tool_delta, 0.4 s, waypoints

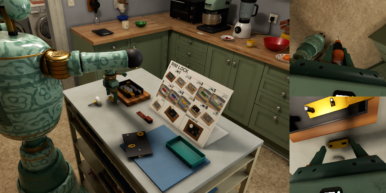R -195 758 1258, -1 100 1, 57 1 -82, 79. L -895 523 1583, 0 100 0, 34 0 94, 28. Base. Camera 797, 0 52 86, 100 0 0

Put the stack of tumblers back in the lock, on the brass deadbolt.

R499501529500500500500 L500500500500500500472 B500500500
